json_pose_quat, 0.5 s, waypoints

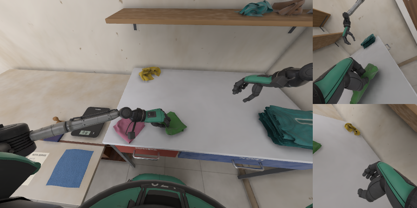R 501 -354 995, 1 1 -100, 90 43 1, 40, tips 15 20 124, 21 74 125, 4 74 125, -13 75 122, -27 77 109. L 380 -7 856, 9 -44 -89, -20 87 -45, 0, tips 15 -44 122, 17 -58 126, 3 -54 125, -12 -49 122, -28 -51 109. Base. Head 6 46. Camera 110 8 1352, 64 7 -76, 10 -99 -1
{"right": {"position": [0.501, -0.354, 0.995], "rotation": [0.003, 0.534, 0.845, 0.005], "gripper": 0.040, "thumb": [0.015, 0.020, 0.124], "index": [0.021, 0.074, 0.125], "middle": [0.004, 0.074, 0.125], "ring": [-0.013, 0.075, 0.122], "little": [-0.027, 0.077, 0.109]}, "left": {"position": [0.380, -0.007, 0.856], "rotation": [0.020, -0.106, 0.968, -0.229], "gripper": 0.000, "thumb": [0.015, -0.044, 0.122], "index": [0.017, -0.058, 0.126], "middle": [0.003, -0.054, 0.125], "ring": [-0.012, -0.049, 0.122], "little": [-0.028, -0.051, 0.109]}, "base": [0.000, 0.000, 0.000], "head": [0.101, 0.799]}

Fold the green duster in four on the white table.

{"right": {"position": [0.501, -0.354, 0.996], "thumb": [0.015, 0.019, 0.124]}, "left": {"position": [0.372, 0.004, 0.850], "rotation": [0.018, -0.105, 0.968, -0.226], "thumb": [0.019, -0.067, 0.111], "index": [0.019, -0.038, 0.118], "middle": [0.004, -0.046, 0.121], "little": [-0.027, -0.052, 0.109]}}
